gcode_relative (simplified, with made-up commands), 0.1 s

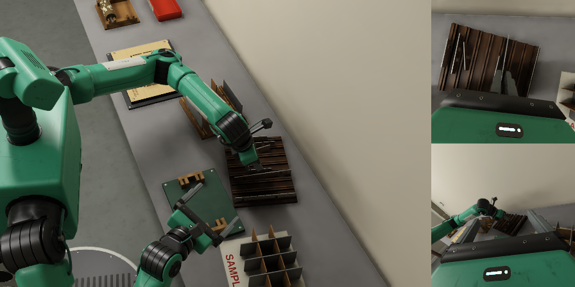R 491 -155 290, 68 72 -10, 66 -67 -33, 110. L 660 128 78, 43 3 -90, 6 -100 0, 9. Base. Camera 380 -934 1399, 9 66 -75, 99 -13 1

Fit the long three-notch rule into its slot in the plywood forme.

T2 G91 G1 X0.0 Y-0.8 Z-8.9 A0.0 B0.0 C0.0 S9.5
